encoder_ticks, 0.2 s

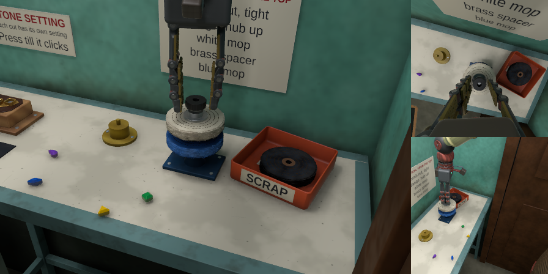R joints -5 34 21 71 1 54 -30, 729 61 141, 1 1 -100, 57 -82 0, 43. Torso joints 263. Camera 292 -268 424, 68 48 -55, 59 -81 3
1994,2429,2287,2851,2054,2663,1705,43,263

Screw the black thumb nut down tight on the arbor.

1994,2429,2288,2850,2055,2664,1374,43,263
